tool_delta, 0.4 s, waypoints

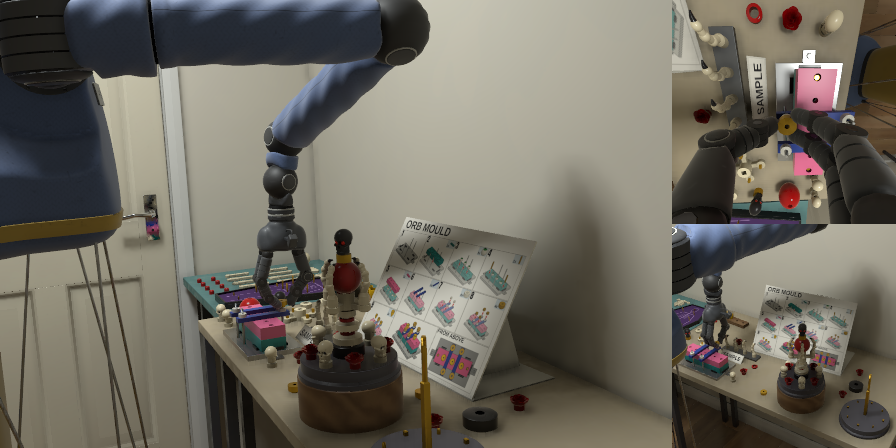R -139 402 1562, -4 100 -1, -95 -4 -32, 13, tips 0 -18 176, 15 18 178, -15 17 178. Base. Camera 505, -1 15 99, 100 5 0

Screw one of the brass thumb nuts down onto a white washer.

R502501500500497591487t500509496i500491496m500491497 B500500500
